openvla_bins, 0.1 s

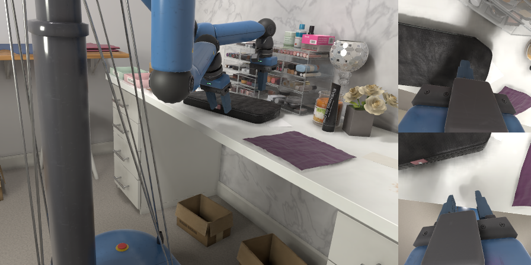R 73 -89 1210, 23 77 60, 75 26 -61, 50. L 248 -180 1404, 1 92 40, 74 26 -61, 0. Base. Camera 1126, 6 -94 -32

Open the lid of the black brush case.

128 128 128 128 128 128 134 128 128 128 128 128 128 11 136 143 128
